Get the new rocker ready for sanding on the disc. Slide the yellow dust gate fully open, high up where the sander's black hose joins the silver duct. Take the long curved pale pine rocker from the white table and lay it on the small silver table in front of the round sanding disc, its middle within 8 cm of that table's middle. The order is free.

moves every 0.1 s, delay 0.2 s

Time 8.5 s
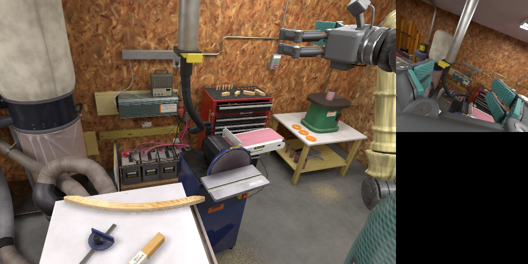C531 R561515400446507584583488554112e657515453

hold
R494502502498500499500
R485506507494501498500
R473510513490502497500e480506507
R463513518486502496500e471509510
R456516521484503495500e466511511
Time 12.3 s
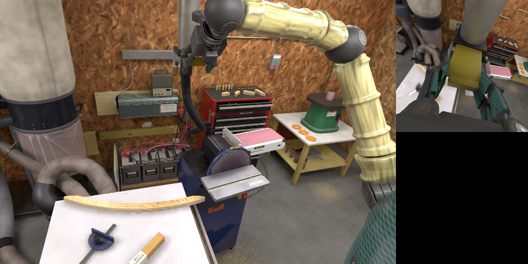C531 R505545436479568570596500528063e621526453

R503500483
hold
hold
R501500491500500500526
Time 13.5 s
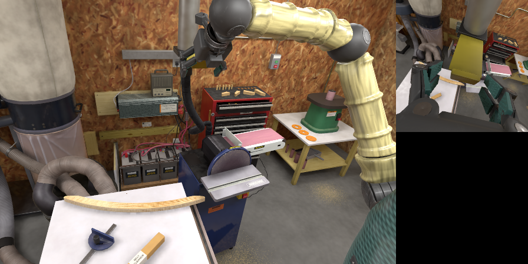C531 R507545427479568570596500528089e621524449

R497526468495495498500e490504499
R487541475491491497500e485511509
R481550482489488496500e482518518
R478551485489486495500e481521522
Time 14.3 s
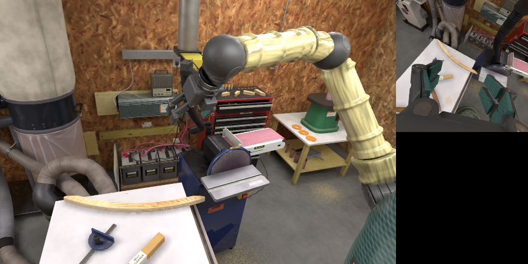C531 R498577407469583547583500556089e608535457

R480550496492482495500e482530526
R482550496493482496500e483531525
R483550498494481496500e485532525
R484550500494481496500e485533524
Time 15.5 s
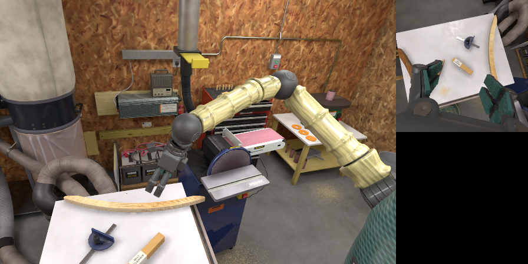C531 R477646409464593498511506599089e590576485

R491552516498483504500e502538523
R492551519498484506500e505538523
R492550522498486507500e508538523
R492548525498488508500e509538522
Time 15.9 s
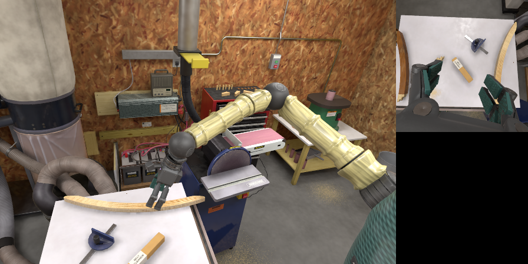C531 R473666415461591488489509599089e590592494

R490545529497490508500
R489544531497492509500
R487542534498495509500
R486540536499498509500e510531514
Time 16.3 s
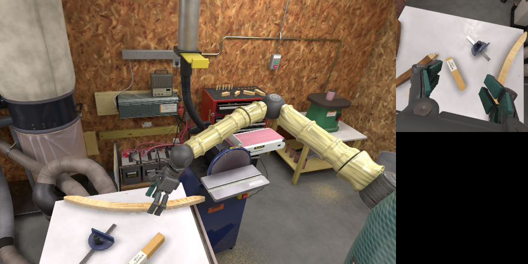C531 R469686427454586477472510595089e594608503

R483536538499501509500e509530512
R481535540499504509500e506525508
R479532541500506509500e501523504
R476530541501507508500
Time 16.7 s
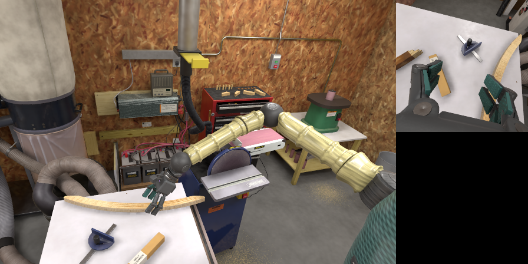C531 R460704445442578476471508595089e597620508

R474528541502509507500
R472527540502510506500
R472524536503511504500e486515490
R473520531503511503500e483515488
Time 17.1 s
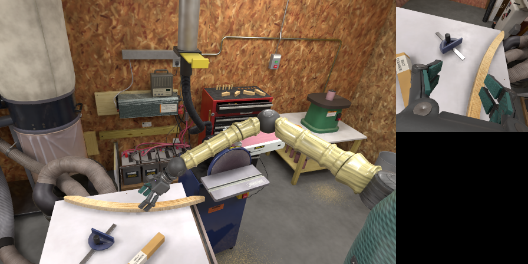C531 R451716460434573484481504598089e594627506

R478515523503509502500e485513489
R483510514502506501500
R491505506
hold
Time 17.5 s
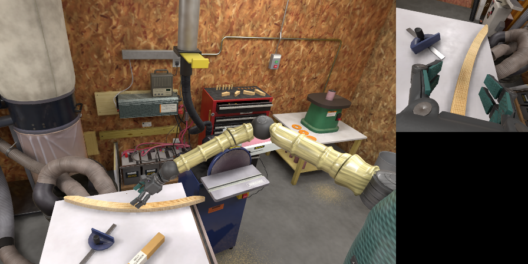C531 R441723471431572494492501600089e588633502

hold
hold
hold
hold
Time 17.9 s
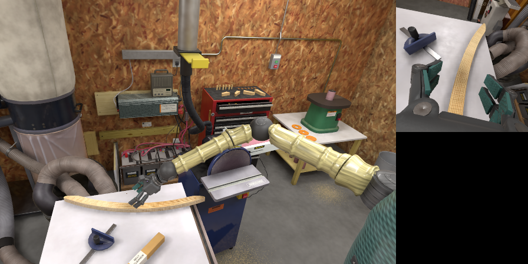C531 R440723471430572495493500600089e587633501

hold
R500499499
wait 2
R496510500
R492521500
R491531500e487520489
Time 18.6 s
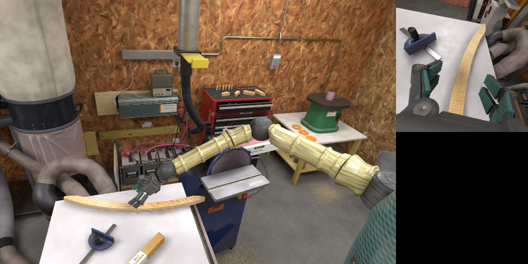C531 R439725471430572495493500600089e586634500

R491533501e489522489
R495529501e492518491
R498519501e494512494
R500510499
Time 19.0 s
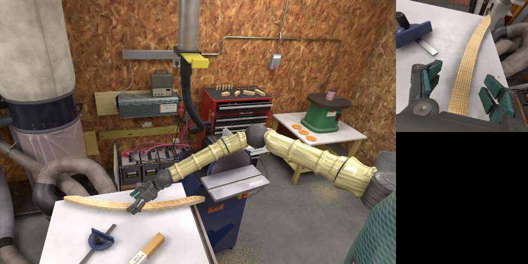C531 R436738471431572495493500600089e582642495

hold
hold
hold
R500500500500500500460
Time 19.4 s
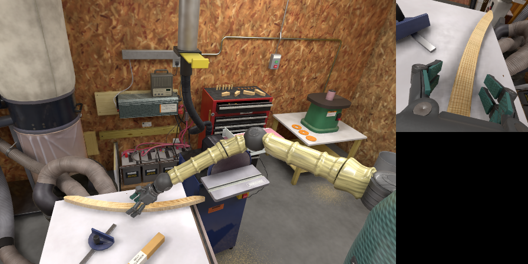C531 R436741471430572495493500600089e581644495

R500500500500500500460
R500499499500500500460
R500499499500500500460
R500499499500500500460
R501500499500500500462
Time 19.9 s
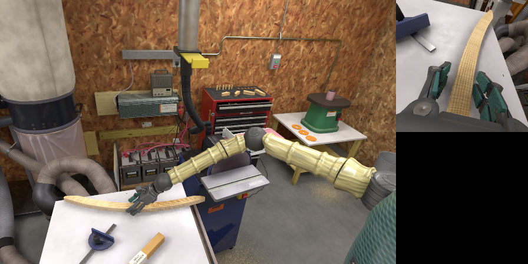C531 R436741471430572495493500600043e581644495

R500499499
R496496499
R491492499
R484485499
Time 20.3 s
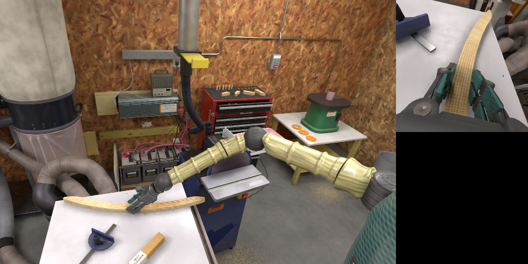C531 R436741471430572495493500600038e580644494

R479478499
R482470498e492494493
R488467499501500501500e498491499
R494470500
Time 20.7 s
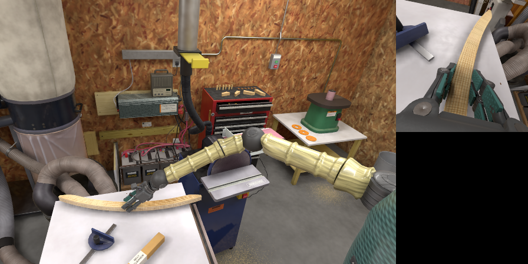C531 R428734471431572495493501600038e577642490

R498477499
R499486499
hold
hold
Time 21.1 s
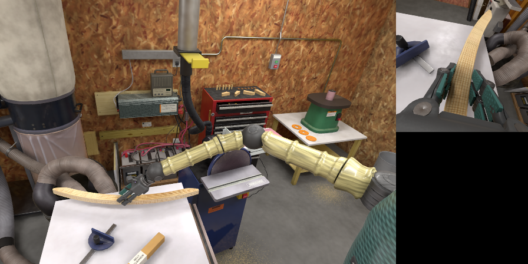C531 R426723471430572495493500600038e577638491

hold
R501498500
hold
hold
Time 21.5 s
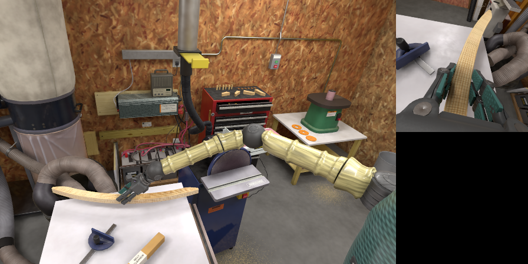C531 R426723471430571495493500600038e577638491

R501497500
hold
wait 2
R505495488501501500500
R509491477501502500500
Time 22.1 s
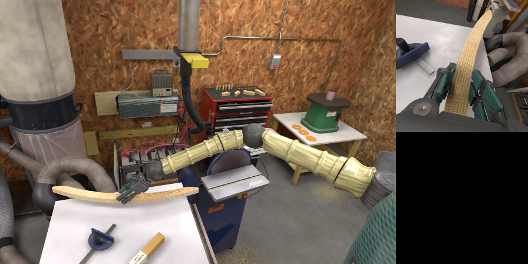C531 R426723471430571495493500600038e577638491

R513486465500503500500
R517485458500503499500
R519486453500502499500e503491503
R521487450500502499500e504497504
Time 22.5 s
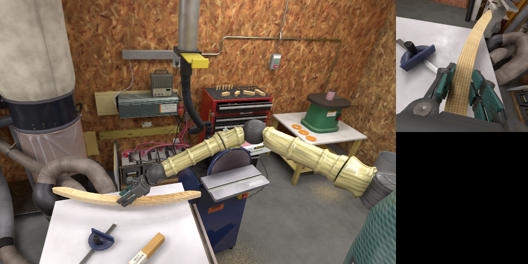C531 R430720460430571498498500600038e577629491

R523489450e502495502
R524488450e500493500
R526490450e499495499
R528492450500497499500e499496499
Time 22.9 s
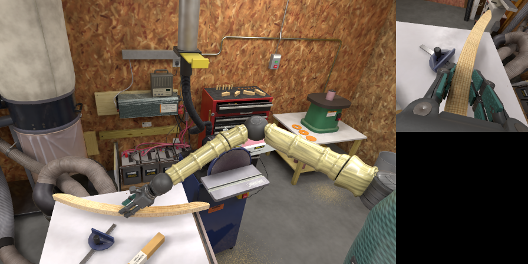C531 R441714438430571501501500600038e578627492

R530493452500494500500e501496501
R533494455500492500500e504494503
R538495458500489499500e507493506
R541494462500486499500e511493510
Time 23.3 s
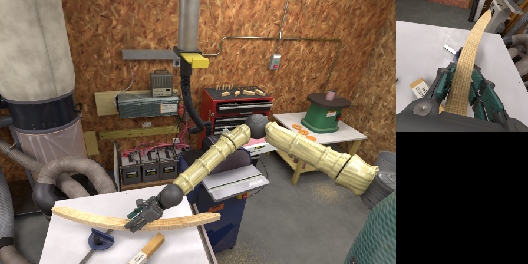C531 R452712420429571497496500600038e579625493

R544493470500483500500e517491515
R547494479500482500500e522488518
R549492490500481499500e528486522
R550491500500481499500
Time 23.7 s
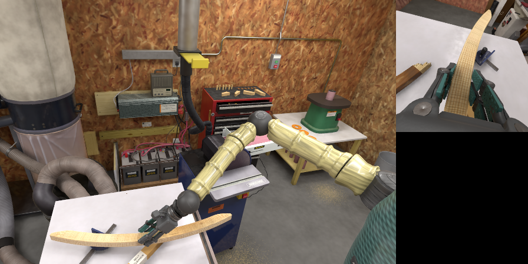C531 R470710405432571482474500597038e586621499

R550490511500483500500
R550491519501485500500
R548490526501488499500e545474522
R546491530500490499500e547474520
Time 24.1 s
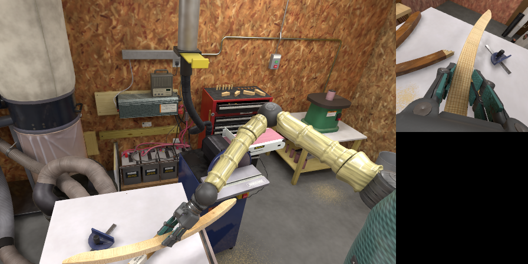C531 R491706407439571464449500586038e602612510

R543492534500493500500
R539492534501495500500
R528495526501497500500
R516497515
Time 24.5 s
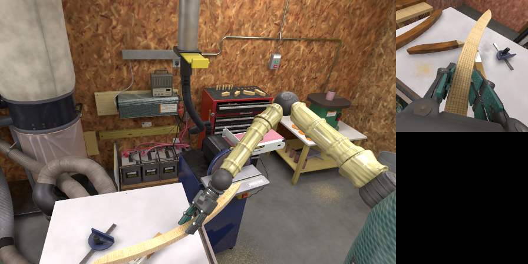C531 R510703421445571456437500578038e621602518

R509499510e513498504
R508498510e513498504
R510497511500499500500e514498504
R511497509e510491500
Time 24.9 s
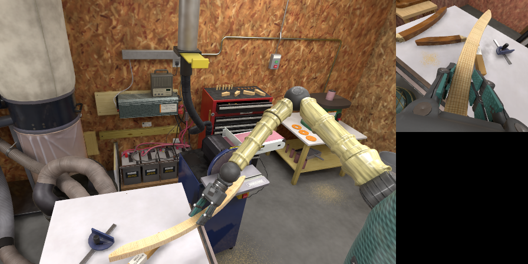C531 R517702428446571455436500577038e628599520

R510499506500499500500e496466487
R508499508e482441471
R507498510e474428457
R509497511502501499500e473434454
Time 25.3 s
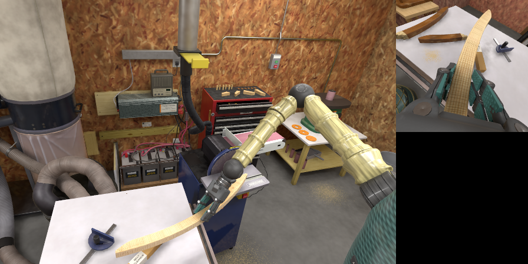C531 R521702432447570453435501576038e628586516

R512497511e482454464
R510497512e492471478
R510499511e498483487
R509499510e501488492
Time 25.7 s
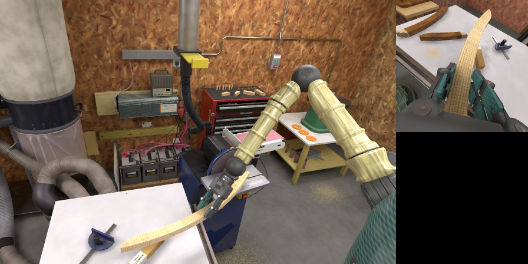C531 R525701437446571454435500576038e622567502

R509498509e503491494
R512498512e506491496
R521498524501501500500e514487496
R530498536501502500500e522484497
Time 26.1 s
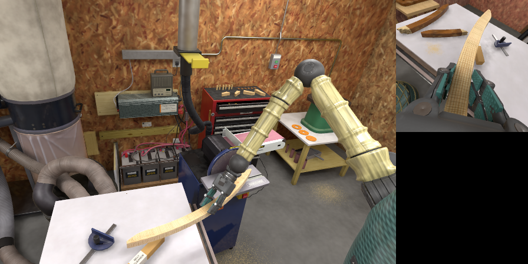C531 R529701442447571454435500576038e624562500

R534499543500503499500e525486499
R534499544500504499500e525488500
R532500543501505500500e525490501
R531501543501506500500e525492502
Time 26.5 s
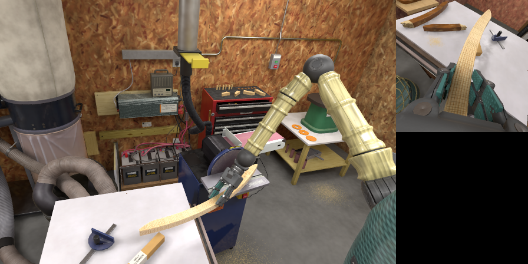C531 R541701459446571455437500578038e634556500

R532502544501507499500e524495502
R532504545501507499500
R530505543501507500500
R528505541501507500500e511497500
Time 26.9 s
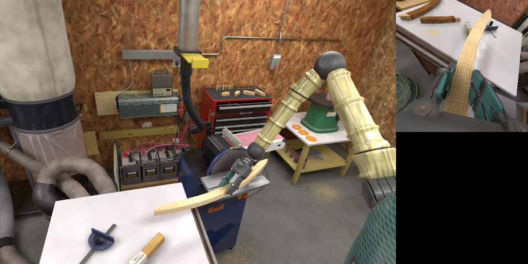C531 R555702478442571461444500583038e645554502

R525505538501507499500e507498499
R522506533501507499500e511502503
R519507527501506499500e511505505
R516509522501504500500
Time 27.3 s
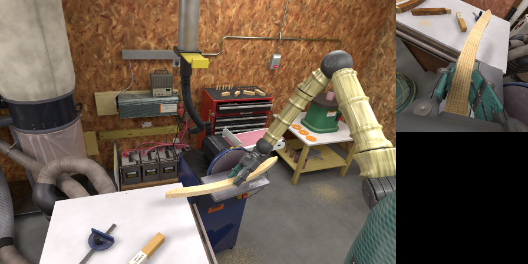C531 R566704496438571467453500588038e651554503

R510512513501503500500
R504514505
R501513500
R501511499
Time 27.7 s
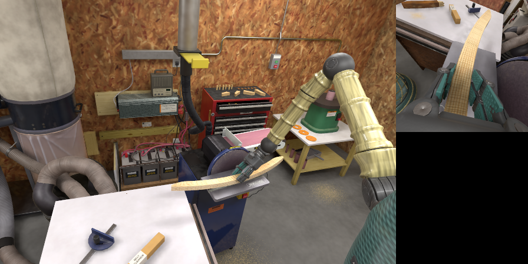C531 R572710504436572471458500591038e654559507

R501509499
R501507499
R500504499
hold
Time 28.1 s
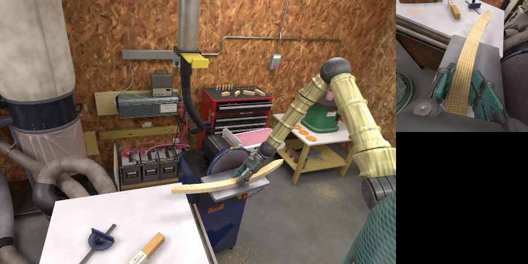C531 R572714504436572471458499591038e655563510

hold
R500505499498500499535
hold
hold
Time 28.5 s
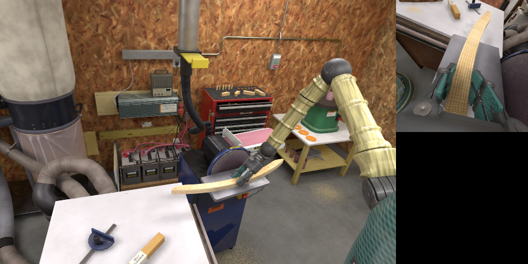C531 R572714504436571471458499591038e655563511

R499502500
R500500500500500500500
R500500499
R500498499
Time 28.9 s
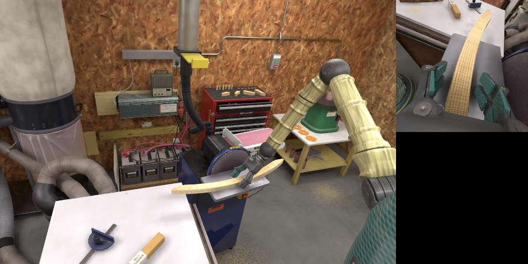C531 R572715504437571471458500591073e655564511

R501492500
R502483499
R503472498
R505464497
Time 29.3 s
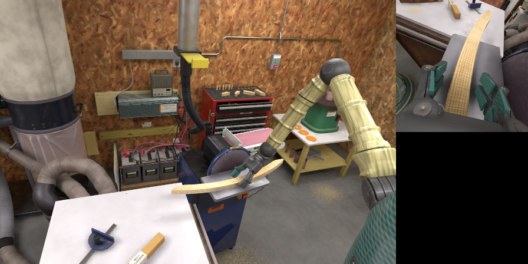C531 R572713504436571470458500591073e654560508

R505461494e501464471
R506461491e503465469
R508463489e496464465
R508467487e482465460
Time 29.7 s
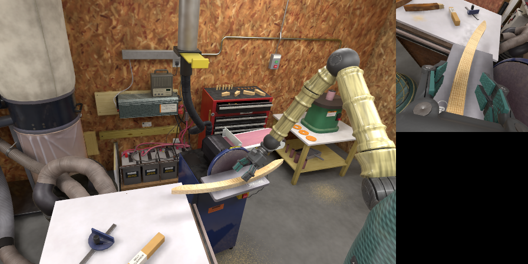C531 R574698503436571471458500591073e655545496

R506475487e475472463
R503484489e476481471
R502493494e485491484
Re495498495
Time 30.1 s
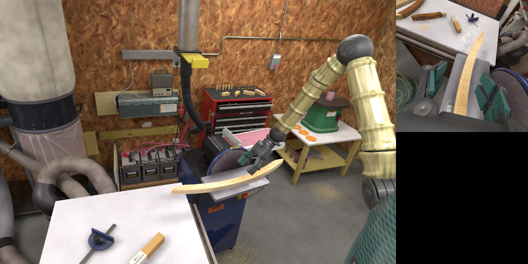C531 R578685498436572471458500591073e647533481

hold
hold
R499499499
hold
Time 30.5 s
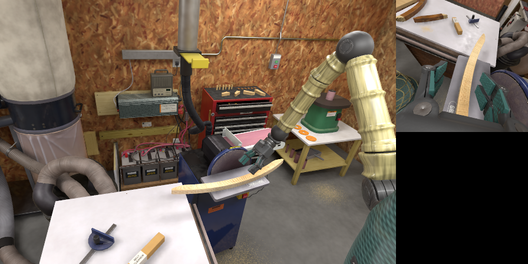C531 R578685497436571470458500591073e645532479

R499500499
R499500499
hold
hold
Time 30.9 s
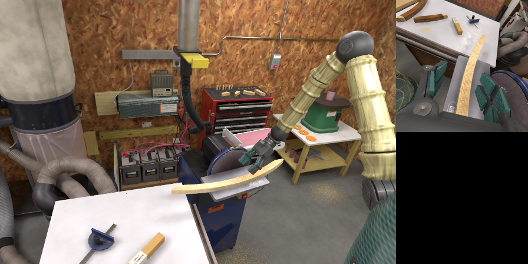C531 R578684497437571470458500591073e645532479

hold
hold
hold
hold
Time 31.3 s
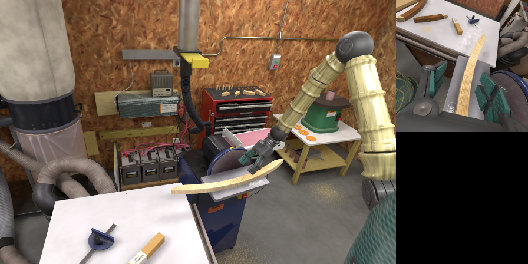C531 R578684497437571470458500591073e645532479

hold
hold
hold
hold
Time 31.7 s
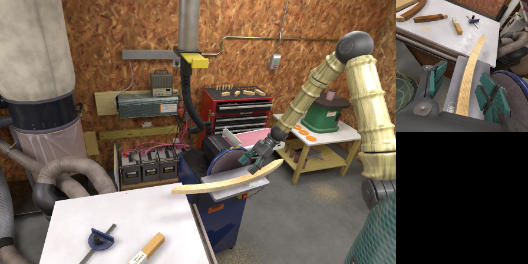C531 R578684497437571470458500591073e645532479

hold
hold
hold
hold
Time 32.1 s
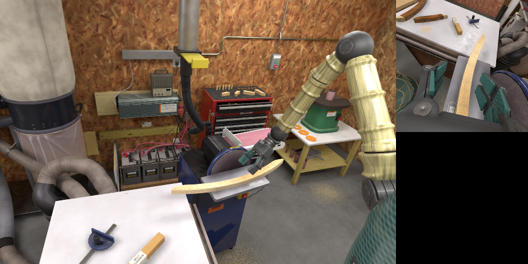C531 R578684497436571470458500591073e645532479

done
